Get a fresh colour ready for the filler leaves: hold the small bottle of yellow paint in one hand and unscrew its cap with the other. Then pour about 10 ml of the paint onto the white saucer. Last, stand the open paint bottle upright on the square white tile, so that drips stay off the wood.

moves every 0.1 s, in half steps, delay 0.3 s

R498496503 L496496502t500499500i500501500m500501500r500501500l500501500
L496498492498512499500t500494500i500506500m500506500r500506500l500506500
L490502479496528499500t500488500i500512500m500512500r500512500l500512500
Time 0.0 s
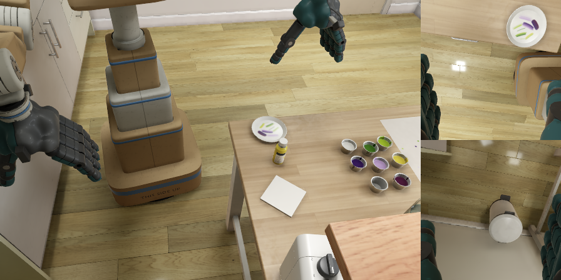C550 R414649355500600500595500530156t500404681i543593684m514593684r486593684l457593684e380605428 L576640457500600500404500471156t500597680i543407683m514407683r486407683l457407683e563599536

R496498502 L484510460491546499500t500488500i500512500m500512500r500512500l500512500
L480514445490564498500t500489500i500511500m500511500r500511500l500511500
L476516437492572497500t500490499i500511500m500511500r500511500l500511500
L476516437493570495500t500490499i500511500m500511500r500511500l500511500
L476518437493570495500t500490500i500511500m500511500r500511500l500511500
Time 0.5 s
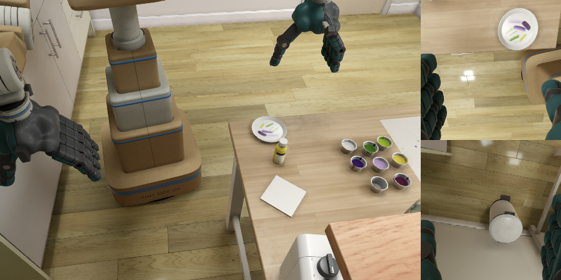C550 R414649355500600500595500530156t500404681i543593684m514593684r486593684l457593684e381605428 L574642450500600496400500498142t500586681i543418684m514418684r486418684l457418684e561603532

L477516438493570495500t500489500i500511500m500511500r500511500l500511500
L476516437495570494500t500489500i500511500m500511500r500511500l500511500
L475514438496570492500t500489500i500511500m500511500r500511500l500511500
L473514437494570491500t500489500i500511500m500511500r500511500l500511500
L474518436494570491500t500489500i500511500m500511500r500511500l500511500
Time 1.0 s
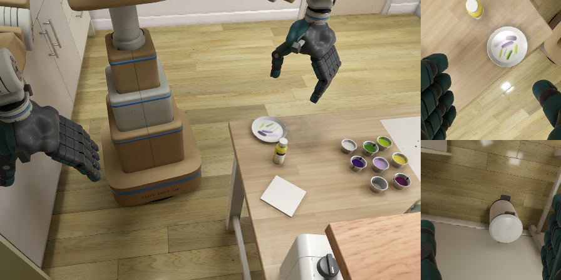C550 R414650355500600500595500530156t500404681i543593684m514593684r486593684l457593684e380605428 L568648432498600491422504562113t500573681i543434684m514434684r486434684l457434684e552611515

L476526437496570492500t500489500i500511500m500511500r500511500l500511500
L476532437496570492500t500489500i500512500m500512500r500512500l500512500
L476538444496564492500t500489500i500512500m500512500r500512500l500512500
L476538454496554492500t500489500i500512500m500512500r500512500l500512500
L480534466496542495500t500489500i500513500m500513500r500513500l500513500
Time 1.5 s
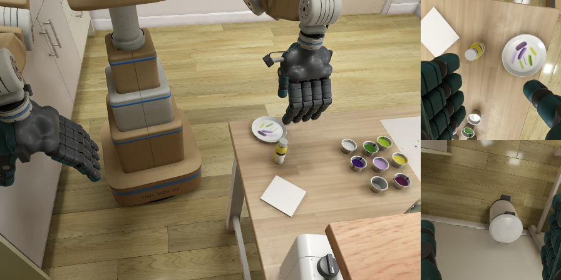C550 R414649355500600500595500530156t500404681i543593684m514593684r486593684l457593684e380605428 L561655413497599489479510597084t500559681i543449684m514449684r486449684l457449684e541614499

L484526477498532496500t500488500i500506500m500506500r500506500l500506500
L491514489498518496500t500488500i500506500m500506500r500506500l500506500
L494502498t500496500i500501500m500501500r500501500l500501500
L496496502498500499500t500493498i500506499m500506499r500506499l500506499
L498496503t500497500i500502500m500502500r500502500l500502500
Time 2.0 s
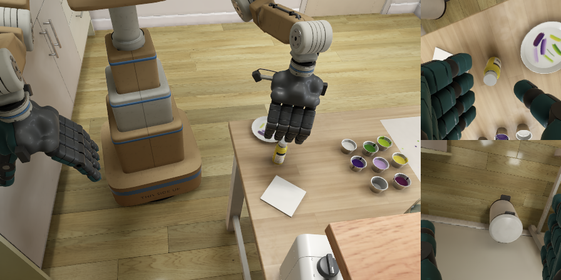C550 R414650355500600500595500530156t500404681i543593684m514593684r486593684l457593684e380605429 L556665403497599489522511597055t500546681i543465684m514465684r486465684l457465684e533614489

Lt500494500
L498496503500500500500t500493498i500502499m500502499r500502499l500502499
L499498502t500498500i500503500m500503500r500503500l500503500
L502506501t500495500i500505500m500505500r500505500l500505500
L504516501
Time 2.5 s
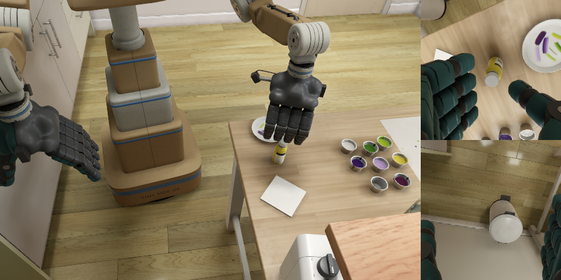C550 R414650355500600500595500530156t500404681i543593684m514593684r486593684l457593684e381605429 L556665402497599488523512597044t500538681i543468684m514468684r486468684l457468684e532615489

L506528502t500496500i500504500m500504500r500504500l500504500
L506532499t500495500i500502500m500502500r500502500l500502500
L503530499t500499500i500501500m500501500r500501500l500501500
L498522499t500493498i500503499m500503499r500503499l500503499
L497516501t500498500i500503500m500503500r500503500l500503500
